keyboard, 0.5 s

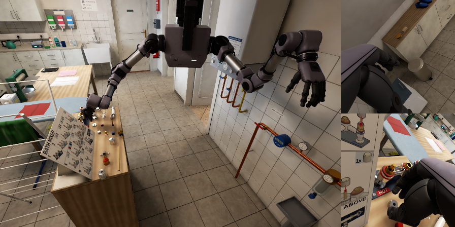R -572 710 944, -3 100 3, -81 -4 59, 24, tips 15 28 124, 22 67 125, 5 67 125, -11 40 65, -27 38 59. L 523 301 582, 0 100 0, 2 0 100, 96, tips 15 12 123, 26 -105 124, 5 -106 125, -16 -106 122, -40 -102 103. Base. Camera 831, 1 57 82, 100 -3 0

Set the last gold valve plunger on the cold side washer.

R> d90 f37 s26 k1 q4 l1
